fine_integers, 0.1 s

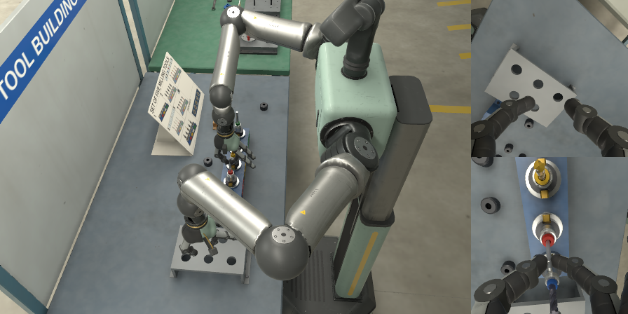R 424 -71 205, -3 1 -100, -100 2 3, 2, tips 0 -11 145, 23 87 141, 0 9 146, -23 91 139. L 452 351 315, 1 0 -100, 85 52 1, 32, tips 0 26 145, 23 -103 129, 0 -24 146, -23 -102 129. Base. Camera 259 891 1346, 9 -65 -75, -99 -9 -5
42358,-7062,20518,21883,-22355,-489,159,0,-1065,14476,2303,8719,14095,0,864,14628,-2303,9087,13878,45236,35096,31495,15321,27326,25,3177,0,2585,14502,2303,-10294,12869,0,-2362,14643,-2303,-10223,12935,0,0,0

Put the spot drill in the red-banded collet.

42412,-7084,20252,21883,-22355,-495,0,0,-544,14309,2303,8711,14101,0,42,14290,-2303,9091,13898,45249,35076,31500,15316,27324,27,3232,0,2578,14498,2303,-10326,12821,0,-2373,14637,-2303,-10220,12939,2,18,3
